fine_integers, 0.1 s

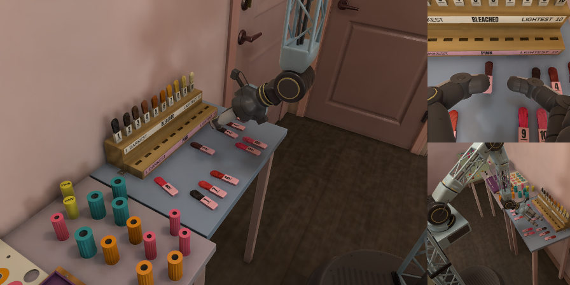R 703 -135 922, 68 -28 -68, -39 -92 -2, 23, tips 0 -25 158, 30 124 157, 0 22 160, -30 124 157. Camera 582 703 1464, 13 -79 -60, -98 -19 5
70258,-13527,92212,26946,-5583,11899,2334,0,-2473,15780,3034,12447,15725,0,2191,16028,-3034,12429,15665

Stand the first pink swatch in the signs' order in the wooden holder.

68571,-8545,91491,27953,-6088,9813,2321,0,-2476,15787,3034,12396,15799,0,2153,16016,-3034,12376,15726
